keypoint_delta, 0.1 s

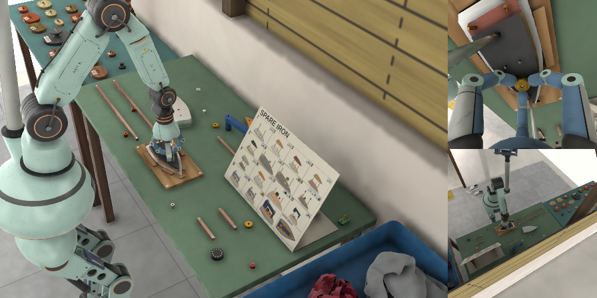R -197 1208 1448, 3 100 -5, 93 -5 -36, 22, tips 0 -19 132, 17 9 132, -17 10 131. Base. Camera 1246, 0 63 78, 100 0 0

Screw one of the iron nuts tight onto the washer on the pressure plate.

R500500500518499499482500501t500505498i492496495m508496496 B500500500
